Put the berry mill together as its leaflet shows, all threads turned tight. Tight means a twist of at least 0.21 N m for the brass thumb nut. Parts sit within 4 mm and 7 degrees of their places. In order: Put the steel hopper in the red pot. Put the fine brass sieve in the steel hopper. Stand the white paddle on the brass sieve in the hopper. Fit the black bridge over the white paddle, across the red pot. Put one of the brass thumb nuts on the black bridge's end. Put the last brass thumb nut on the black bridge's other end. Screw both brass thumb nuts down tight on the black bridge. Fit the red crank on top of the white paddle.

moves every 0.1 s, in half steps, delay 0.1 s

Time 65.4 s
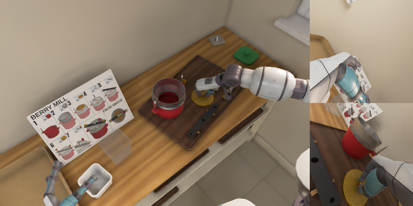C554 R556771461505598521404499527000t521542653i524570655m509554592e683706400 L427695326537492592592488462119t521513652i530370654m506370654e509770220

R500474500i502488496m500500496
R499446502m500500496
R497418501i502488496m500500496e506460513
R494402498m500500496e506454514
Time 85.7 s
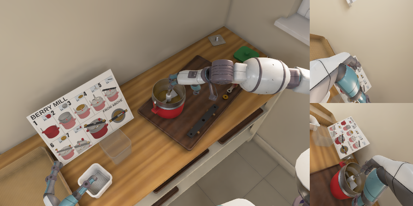C554 R531726435494596528408484535087t522506654i533614655m509613655e672695407 L427695326537492592592488462119t521513652i530370654m506370654e509770220

R569500461483528507500t500510500i500489500m500489500e562506478
R564502464480526504500t500509500i500489500m500489500e554498482
R558514468479524502500t500508500i501489500m500489500
R553538471477522499500t500508500i501490500m500489500
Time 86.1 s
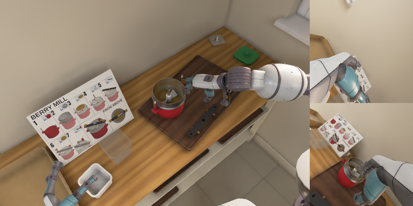C554 R543727427494598518416485553065t522516654i533601655m509601655e682696404 L427695326537492592592488462119t521513652i530370654m506370654e509770220

R543564478482516498500t500508500i500490500m500489500
R527586488488510498500t500509500i500494500m500495500
R516596490492506498500t500503500i500494500m500496500e513538479
R511594493494506498500t500503500m500498500e511536480
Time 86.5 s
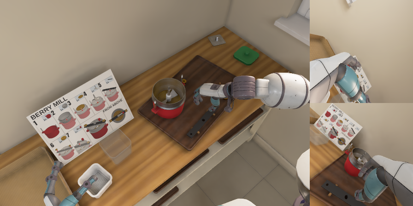C554 R551742423496600506422493563045t522526654i534591655m509590655e689702399 L428695326537492592592488462119t521513652i530370654m506370654e509770220

R510580495t500502499e510532482
R508566494498502499500t500501500e507528483
R505544497t500501500e504518489
R503530499500502500500t500501500
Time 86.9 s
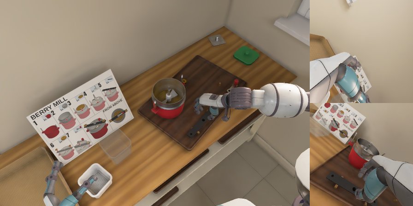C554 R553759421496600504424495565040t522527653i534588655m509588655e691709394 L427694326537492592592488462119t521513652i530370654m506370654e509770220

R502522501
R501516498
R500508500
R500504500
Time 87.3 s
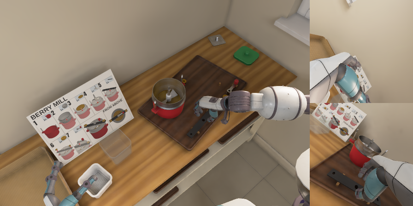C554 R553763421497600504425495566039t522528653i534588655m509588655e691711393 L427695326537492592592488462119t521513652i530370654m506370654e509770220

hold
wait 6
R498498499
hold
R498500499
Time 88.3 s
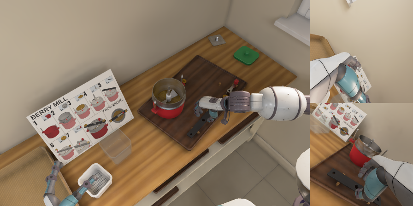C554 R553763421497600504425495566039t522528653i534588655m509588655e691711393 L427695326537492592592488462119t521513652i530370654m506370654e509770220

hold
hold
R500520500
R500538500
R501538498
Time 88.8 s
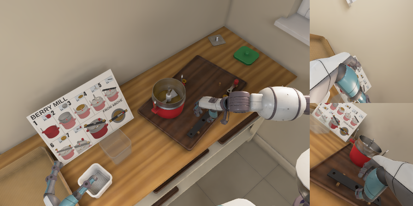C554 R553764421497600504425495566039t522528653i534588655m509588655e691712393 L427695326537492592592488462119t521513652i530370654m506370654e509770220

R500526500
R500518500
R500514500
hold
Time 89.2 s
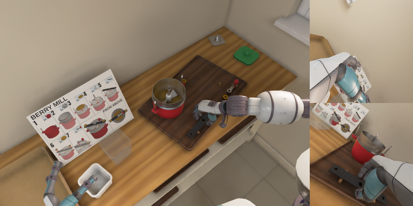C554 R553771421497600504425495566039t522528653i534588655m509588655e690715391 L427695326537492592592488462119t521513652i530370654m506370654e509770220

hold
hold
Rt500504500i500496500m500496500
Rt500505500i500494500m500495500
Rt500505500i500494500m500495500
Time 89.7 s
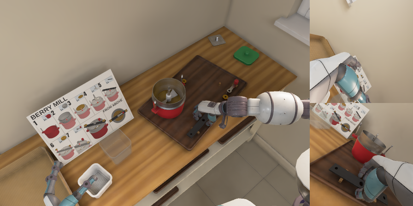C554 R553772421497600504425495566038t522529653i534587655m509587655e690716391 L427695326537492592592488462119t521513652i530370654m506370654e509770220

Rt500504500i500494500m500495500
Rt500499500i500499500m500495500
Rt500506499i499497499m500498499
Rt501517495i499492497m500494497
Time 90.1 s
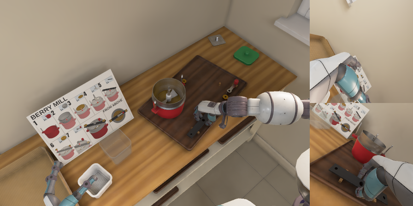C554 R553771421497600504425495566030t522531654i534581655m509581655e690716391 L427695326537492592592488462119t521513652i530370654m506370654e509770220

Rt502528492i498488496m500490495
Rt503528491i498487496m499488495
R500496500t503528491i498486496m499487495
R498476499
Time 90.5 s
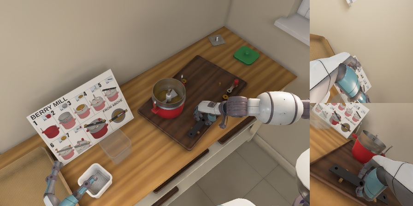C554 R553772421497600504425495566026t522534653i533581654m509581654e690716391 L427695326537492592592488462119t521513652i530370654m506370654e509770220

R495450503i498485496e500474515
R484426510501500503500e490466524
R474412517503500503500e481466527
R465406518505500504500e472470529
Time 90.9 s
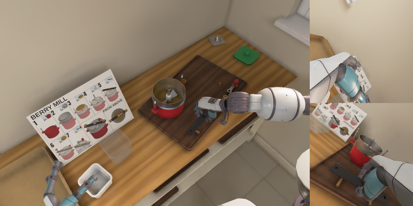C554 R552762422496600505425494566026t522534653i533581655m509581654e690711394 L428695326537492592592488462119t521513652i530370654m506370654e509770220

R462402521505500504500e467468529
R462408521505500504500e466468529
R460408521505500504500e461466530
R452414526505500504500e450468532
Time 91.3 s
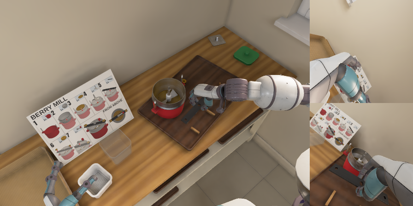C554 R543739427492599509425488565026t522534653i533581655m509581654e681703402 L427695326537492592592488462119t521513652i530370654m506370654e509770220

R438428535e437472532
R425452543499500497500e418478533
R415470550497500497500e407480529
R410492551495500496500e402486525
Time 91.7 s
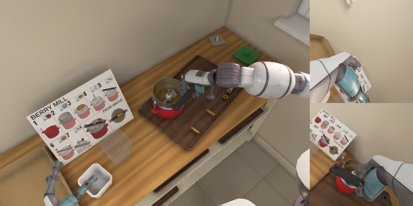C554 R531726434492599510425487565026t522534653i533581655m509581654e669698407 L428694326537492592592488462119t521513652i530370654m506370654e509770220

R413498550495500496500e403486519
R428504542495500496500
R443508532495500496500
R469516517
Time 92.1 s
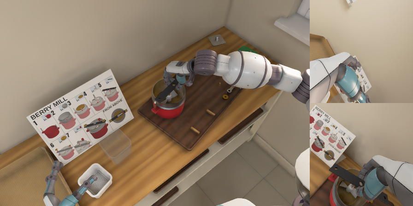C554 R511725445496600504424494565026t522534653i533581655m509581654e645695412 L427695326537492592592488462119t521513652i530370654m506370654e509770220

R490522505
R501520503
R504514501
R502506501
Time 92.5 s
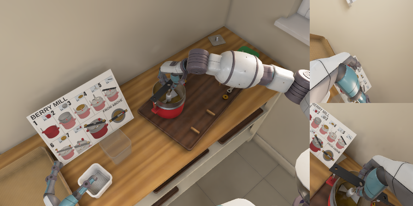C554 R509729446496600503424495565026t522534653i533581655m509581654e644697411 L427695326537492592592488462119t521513652i530370654m506370654e509770220

hold
hold
hold
hold
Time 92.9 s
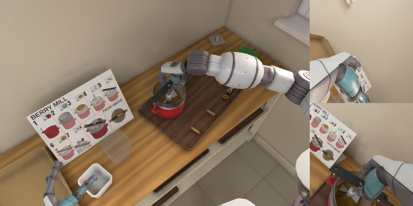C554 R509730446496600504424495565026t522534653i533581655m509581654e644697411 L427695326537492592592488462119t521513652i530370654m506370654e509770220

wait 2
R500506500497500501500
R502512501
R502512501497500501500
R502506501
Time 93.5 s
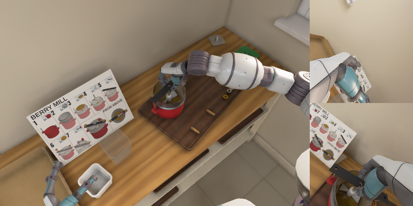C554 R509732446496600502424495565026t522534653i533581655m509581654e644698411 L427695326537492592592488462119t521513652i530370654m506370654e509770220

hold
R500500500
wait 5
R500502500
R499504502
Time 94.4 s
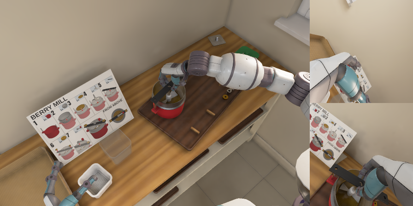C554 R509732446495600502424495565026t522534653i533581655m509581654e644698411 L427695326537492592592488462119t521513652i530370654m506370654e509770220

R499504502
R497502501
R498502499
R499502497
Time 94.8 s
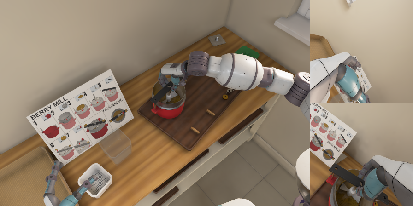C554 R509733447495600502424495565026t522534653i533581655m509581654e644699411 L427695326537492592592488462119t521513652i530370654m506370654e509770220

R501502496
hold
R502500501
R501500503
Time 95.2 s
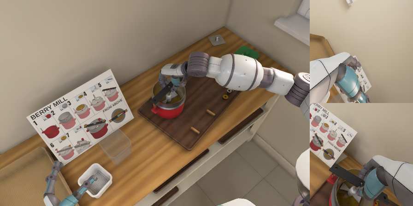C554 R509733446495600502424495565026t522534653i533581655m509581654e644699411 L427695326537492592592488462119t521513652i530370654m506370654e509770220

R501502503
R500506500
R498508499
R498510499
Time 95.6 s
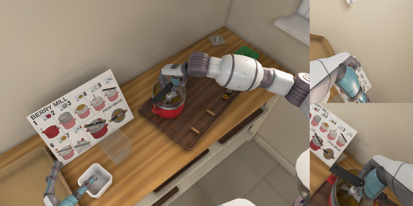C554 R509734447495600502424495565026t522534653i533581655m509581654e644700410 L427695326537492592592488462119t521513652i530370654m506370654e509770220

R500510500
R500510500
R500508500
R499510497
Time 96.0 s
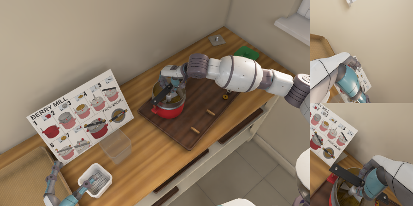C554 R509736447495600502424495565026t522534653i533581655m509581654e644701410 L427695326537492592592488462119t521513652i530370654m506370654e509770220

R499510497
R501510498
R500510500
R500512500
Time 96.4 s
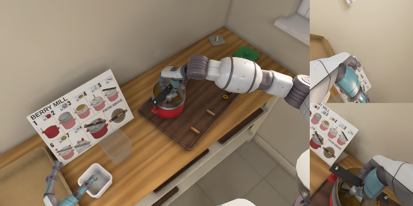C554 R509738446495600502424495565026t522534653i533581655m509581654e644702410 L427695326537492592592488462119t521513652i530370654m506370654e509770220

R500500500
hold
hold
L500498500
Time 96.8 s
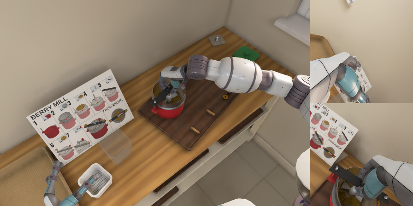C554 R509738446495600502424495565026t522534653i533581655m509581654e644702410 L427695326537492592592488462119t521513652i530370654m506370654e509770220

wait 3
R501500503
hold
R499502502
R496500501
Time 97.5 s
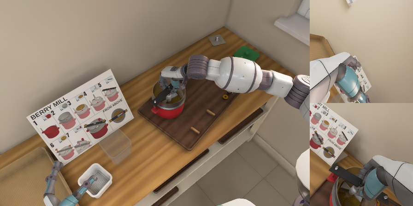C554 R509738447495600502424495565026t522534653i533581655m509581654e644702410 L427695326537492592592488462119t521513652i530370654m506370654e509770220

R496500499
R497500495
R499500496
R501500496
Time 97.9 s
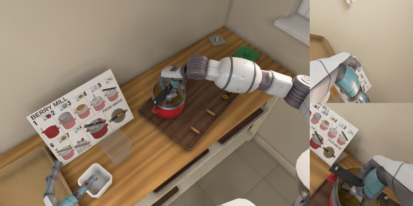C554 R509738446495600502424495565026t521534653i533580655m509581654e644702410 L427695326537492592592488462119t521513652i530370654m506370654e509770220

R503498497
R504498499
R501500503
R499502504
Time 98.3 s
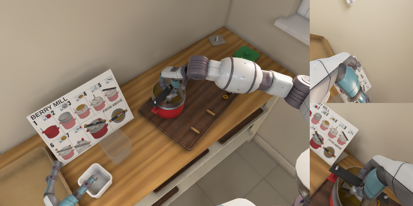C554 R509738446495600502424495565026t521534653i533581655m509581654e645702410 L427695326537492592592488462119t521513652i530370654m506370654e509770220

R497502501
R498504499
R501508498
R500508500
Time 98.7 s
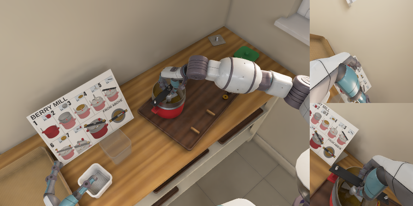C554 R509739446495600502424495565026t521534653i533581655m509581654e644702409 L427695326537492592592488462119t521513652i530370654m506370654e509770220

R500504500
hold
hold
Rt502522494i499488497m499490497
R500498500t501508498i500495499m500496499
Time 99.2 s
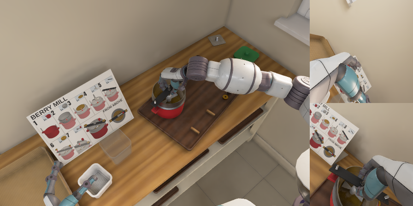C554 R509739446495600502424495565026t521534653i533581655m509581654e644703409 L427695326537492592592488462119t521513652i530370654m506370654e509770220

Rt500499500i499500500m501500500
R500498500i500501500m500500499
R500496500i500501500m500501500
R500492500t500500499i500501500m500501500
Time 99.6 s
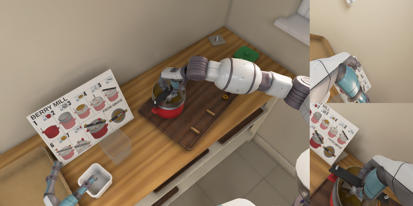C554 R509739446495600502424495565031t521532653i533582655m509582654e644703409 L427695326537492592592488462119t521513652i530370654m506370654e509770220

R500474500t500498500i500503500m500503500
R501454503500498500500t500496500i500506500m500505500
R510438520504494501500i500504500m500504500
R523440539506492502500t500498500i500502499e522464509
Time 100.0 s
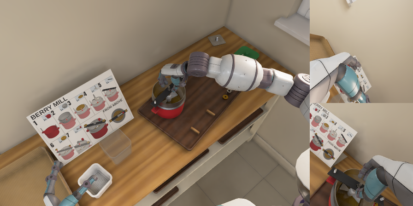C554 R510730448495600503423494564038t521529653i533587655m509587655e645699411 L427695326537492592592488462119t521513652i530370654m506370654e509770220

R540460565509486505500e540472507
R553486584511482506500e548486501
R558504594508480502500
R554502595503480499500
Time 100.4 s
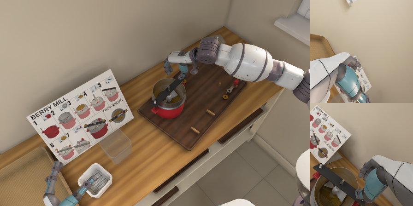C554 R520725465492599509416488553039t521528653i533587654m509587655e653694411 L428695326537492592592488462119t521513652i530370654m506370654e509770220

R549520589496482492500
R540542578493484489500
R528570557492488491500
R520594536496492494500e483528493
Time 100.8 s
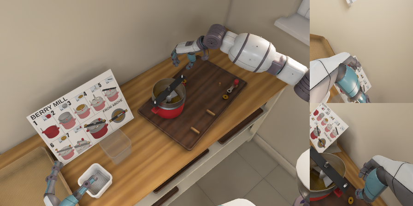C554 R528733481497600504410496543039t521528653i533587654m509587655e651694412 L427695326537492593592488462119t521513652i530370654m506370654e509770220

R515608526497494497500e486536491
R514602523499496497500e482536490
R511590518499496497500e482534490
R508570515499496497500
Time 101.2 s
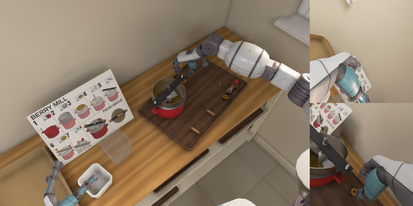C554 R532755486499600501408499539039t521528653i533587654m509587655e647702410 L427695326537492592592488462119t521513652i530370654m506370654e509770220

R506552508
R503534503
R501520503
R502514501
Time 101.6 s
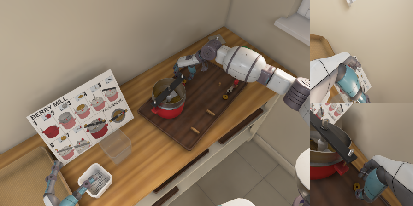C554 R532764488500600501408500538039t521528653i533587654m509587655e645705408 L427695326537492592592488462119t521513652i530370654m506370654e509770220

R500508500
hold
hold
hold
hold
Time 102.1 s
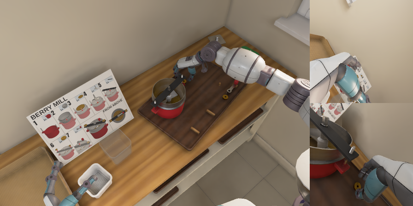C554 R532765488500600501408500538039t521528653i533587654m509587655e645706408 L427695326537492592592488462119t521513652i530370654m506370654e509770220

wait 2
R500518500t500503500i500498500m500498500
R500534500t500505499i500499500m500497499
R501536498t500501500m500499500
R500524500t500501500m500499500
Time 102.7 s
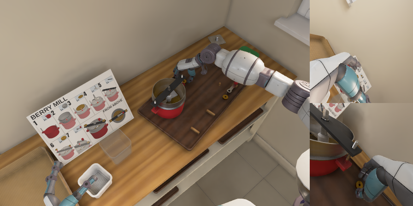C554 R532770488500600501408500538034t521532652i533586654m509585654e644708407 L427695326537492592592488462119t521513652i530370654m506370654e509770220

R500516500t501508499i500496499m500496499
R500512500t500499500i500500501m500499500
Rt500501500i500499500m500499500
R500502500t499496501i500501501m500502501
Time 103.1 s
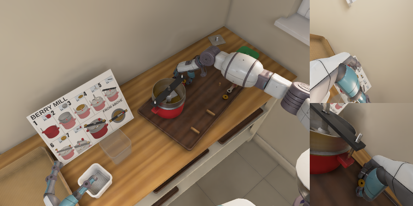C554 R532773488500600501408499538032t521532653i533584655m509584654e643709407 L427695326537492592592488462119t521513652i530370654m506370654e509770220

Rt500498501
hold
Rt500501500i500499500m500498500
Rt500504500i500495500m500495500
R497502501t500505500m500495500
Ri500494500m500495500
Rt500499500i500494500m500498500
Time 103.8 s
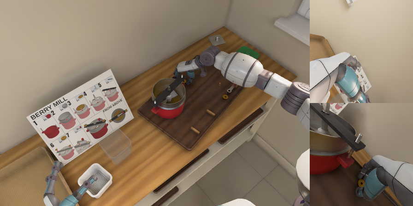C554 R532773488500600501408499538026t521534653i533580655m509580655e643709407 L427695326537492592592488462119t521513652i530370654m506370654e509770220

Ri500494500m500500499
Rt500502499i500499499m500499499
Rt501509498i500498499m500496499
Rt501514497i499496498m500494498
